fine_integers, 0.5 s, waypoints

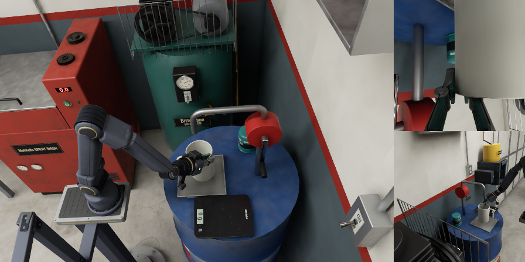R 503 121 168, 56 60 -57, -74 68 0, 9. Camera 535 -539 1073, -6 66 -75, 100 -1 -9
50318,12112,16804,-8919,20340,4630,928

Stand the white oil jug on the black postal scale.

53592,-2525,17013,-4152,21507,2223,41
